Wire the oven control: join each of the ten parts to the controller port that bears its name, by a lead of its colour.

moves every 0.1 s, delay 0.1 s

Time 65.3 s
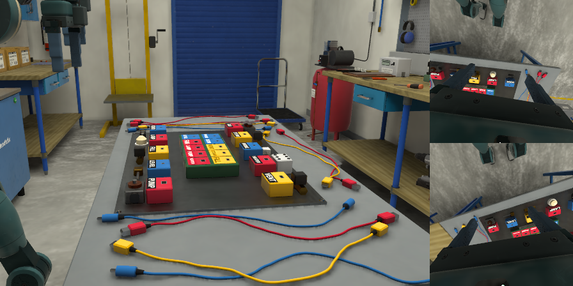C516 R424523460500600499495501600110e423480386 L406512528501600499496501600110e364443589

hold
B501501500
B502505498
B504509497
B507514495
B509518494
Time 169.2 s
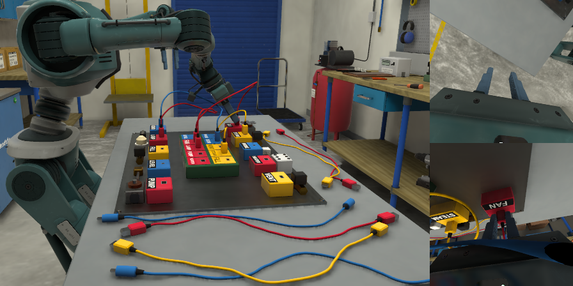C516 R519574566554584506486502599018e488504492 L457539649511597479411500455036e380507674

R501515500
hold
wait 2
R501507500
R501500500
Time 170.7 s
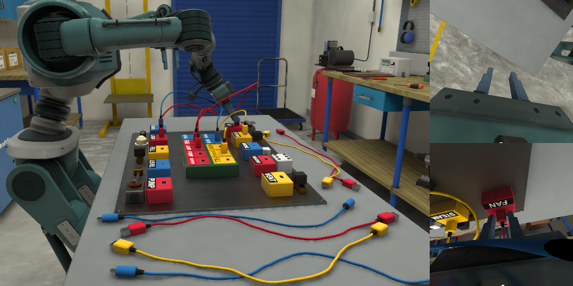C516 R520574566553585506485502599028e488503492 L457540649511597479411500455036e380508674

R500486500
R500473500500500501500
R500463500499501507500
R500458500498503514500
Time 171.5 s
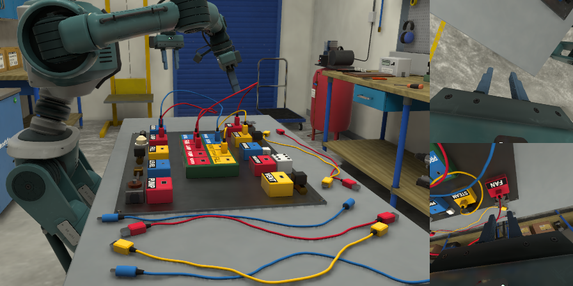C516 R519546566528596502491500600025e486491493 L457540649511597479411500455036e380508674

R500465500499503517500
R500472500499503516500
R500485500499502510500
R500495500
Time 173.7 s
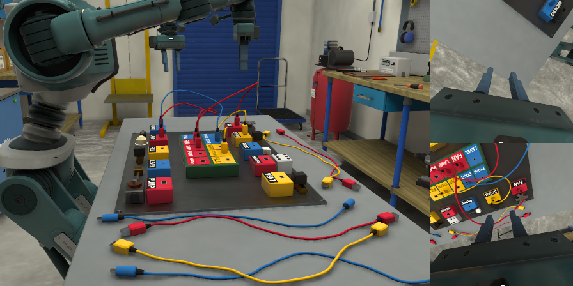C516 R523531542503600500496500600036e488488475 L461540625511597479411500455036e384508648

B500465499
B500464499
B500463500
B500462500
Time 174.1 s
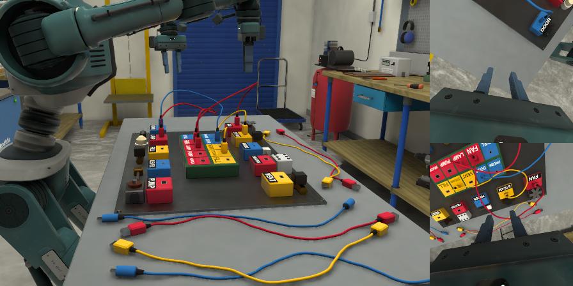C516 R525531528503600500496500600036e489488463 L463540612511597479411500455036e386508637

B500461500
B500461500
B500462500
B500462500
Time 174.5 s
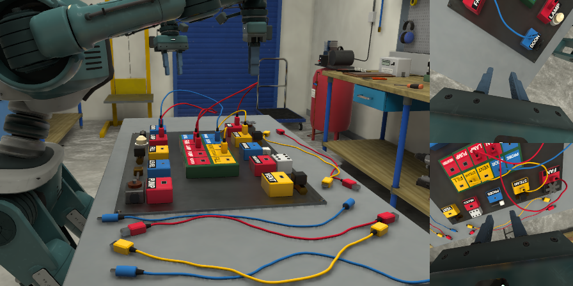C516 R528531509503600500496500600036e493488441 L466540592511597479411500455036e389508615

B500462500
B501463500
B501465500
B500466500
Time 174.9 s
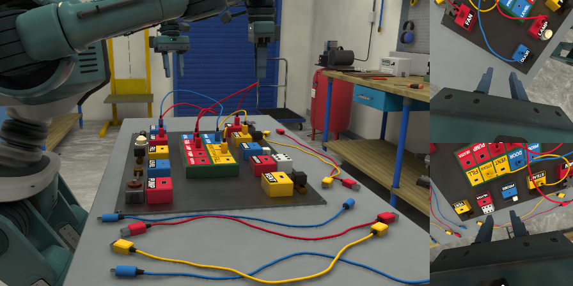C516 R531531492503600500496500600036e495488425 L468540576511597479411500455036e392508599

B500467500
B500469500
B500471500
B500473500
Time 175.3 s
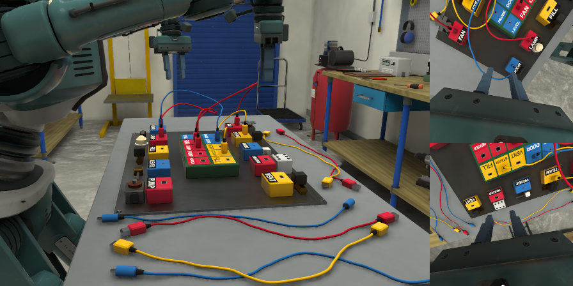C516 R533531478503600500496500600036e497488411 L471540562511597479411500455036e394508585

B500476500
B500478500
B500481500
B500484500
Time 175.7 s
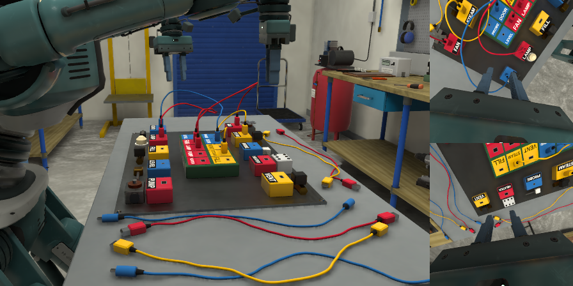C516 R534531469503600500496500600036e498488404 L472540552511597479411500455036e395508578

B500486500
B500489500
B500493500
B500496500
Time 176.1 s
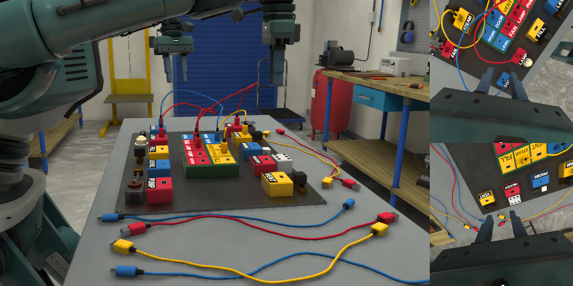C516 R535531462503600500496500600036e500488397 L473540546511597479411500455036e396508571

hold
hold
R490501489500503505500 L500500500497493499500
R478502478500505510500 L500500500495486497500
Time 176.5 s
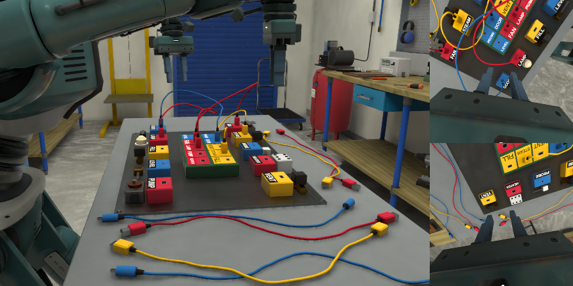C516 R535531462503600500496500600036e500488396 L473540545511597479411500455036e396508570

R472504469500506512500 L500499499495484496500
R468507466500506513500 L501499500495484496500
R467511465500506513500 L501500501495483495500
R467512465501506513500 L501500500495483495500
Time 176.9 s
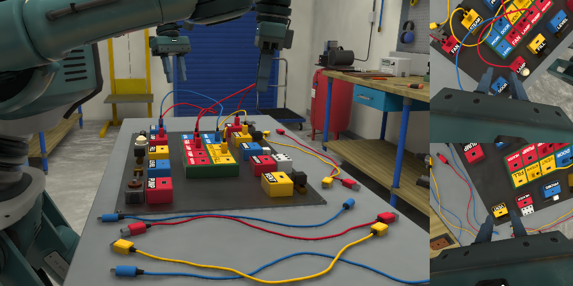C516 R522534448484599501505500600036e502492377 L473539545523594475425500434036e388508568

R466514465501506513500 L500500500495484495500
R467515465501506513500 L500500500495484495500
R468516466501506513500e491514457 L500500501496484494500
R468517466502506513500 L500500501497484494500
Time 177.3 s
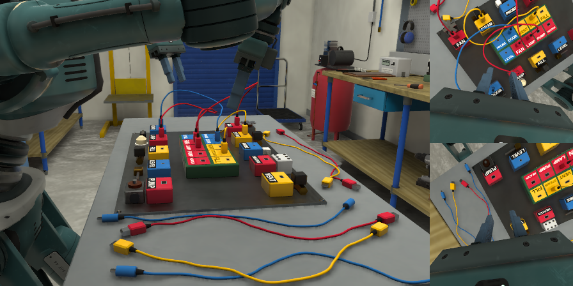C516 R507540433466594505515500599036e500499358 L473539546536590475444500417036e380509565

R467519466502506513500 L500499501497484494500
R468520466502505513500 L501499500497484494500e482504491
R469520467503505512500 L500500500498484493500
R470521468503506512500 L500500501498485494500
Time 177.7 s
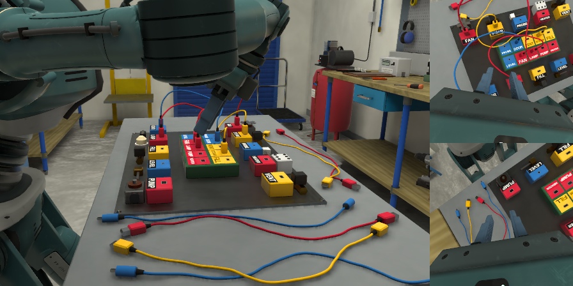C516 R493548418449585512523500597036e492507339 L474539546550585482467500406036e372510562

R470523468503506512500 L500500500499491496500
R470524468503506512500 L500500500500497499500
R471525469503506512500
R472526470504505512500 L500500500500500500500
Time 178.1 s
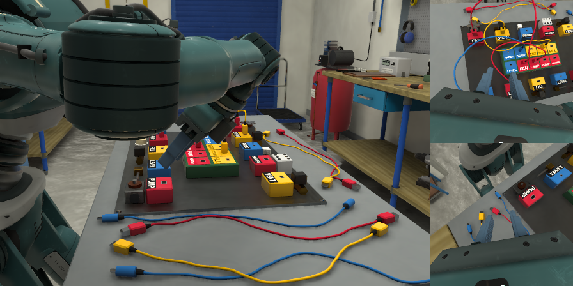C516 R479559404436574522533500595036e478515323 L473539546556582487478500403036e369510560

R475527473505505511500
R479527477504506511500
R485525484504506511500
R491521490504506510500
